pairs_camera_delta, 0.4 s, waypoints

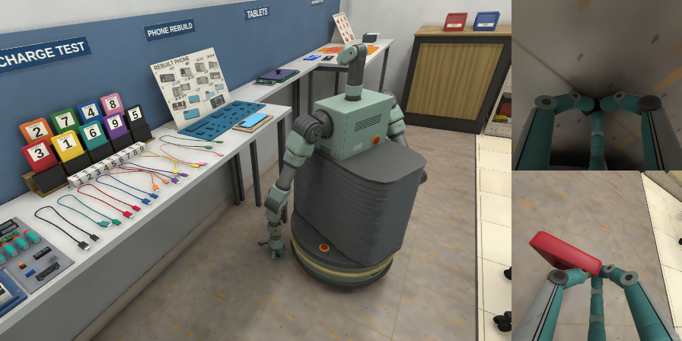R 807 99 1736, 60 19 78, 70 34 -63, 0, tips 0 -10 146, 5 3 145, -5 3 146. L 121 497 1628, 7 84 54, -65 -37 66, 12, tips 0 14 132, 12 -6 132, -13 -6 132. Base. Camera 1310, -8 -84 -54

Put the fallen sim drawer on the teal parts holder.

R: position x=+0 y=+0 z=+0 rotation rx=+0.2 ry=+0.0 rz=+0.0 grip=+25 thumb thumb_x=+0 thumb_y=+22 thumb_z=-14 index index_x=-26 index_y=-15 index_z=-22 middle middle_x=+27 middle_y=-16 middle_z=-23 | L: position x=-1 y=-18 z=-11 grip=-12 thumb thumb_x=+0 thumb_y=-2 thumb_z=-1 index index_x=-4 index_y=+2 index_z=-2 middle middle_x=+4 middle_y=+2 middle_z=-2
